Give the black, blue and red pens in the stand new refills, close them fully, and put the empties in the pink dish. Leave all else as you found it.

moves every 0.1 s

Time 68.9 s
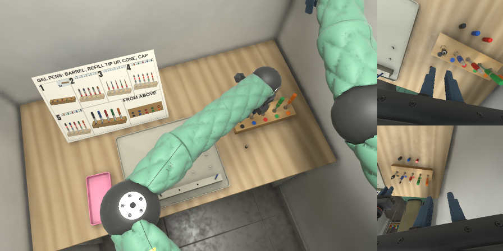C568 R597668411519595476579500562029e582615295 L554728351500600499590500543020e472644258

L492498516501515500500
L495499509501509500500
hold
hold
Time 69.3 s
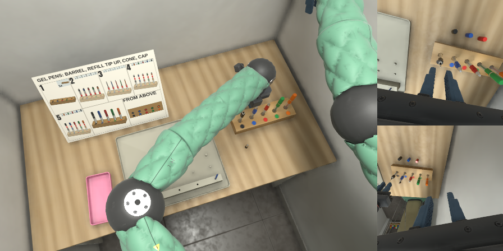C568 R597668411519595476579500562029e582615295 L551728356500600500596500529020e473646259

hold
hold
L500505500
L500512500e509514506
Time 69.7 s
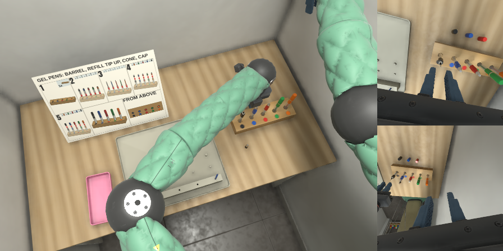C568 R597668411519595476579500562029e582615295 L552729356500600500596500529020e474646259

L500519499e509517506
L499521498e508518505
L500521498
L500515499
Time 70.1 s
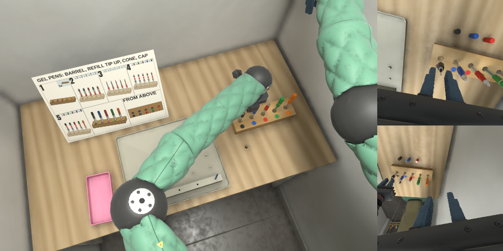C568 R597669411519595475579500562029e582616295 L551738356500600500596500529020e475650259

L500506499
hold
hold
L500498498500500500480
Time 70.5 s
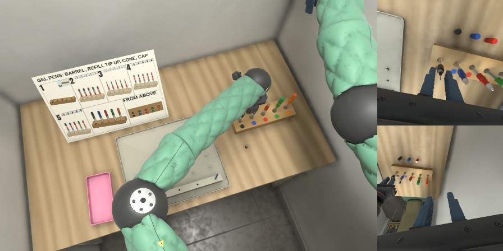C568 R597668411519595476579500562029e582615295 L551740356500600500596500529020e475652260

hold
hold
hold
L500498499
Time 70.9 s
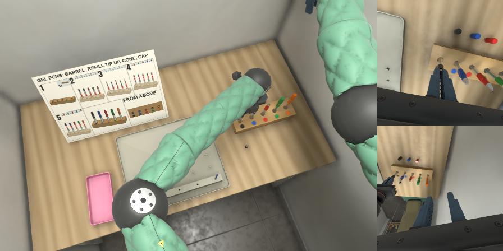C568 R597668411519595476579500562029e582615295 L551740356500600500596500529004e475652260

L500491499
L500481498
L500469498
L500459499e504485501
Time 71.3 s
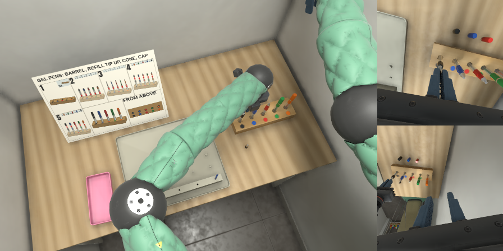C568 R597669411519595475579500562029e582615295 L552733356500600500596500529004e474648259

L499455499e504483501
L499453499e504485501
L499455498e505485501
L500458498
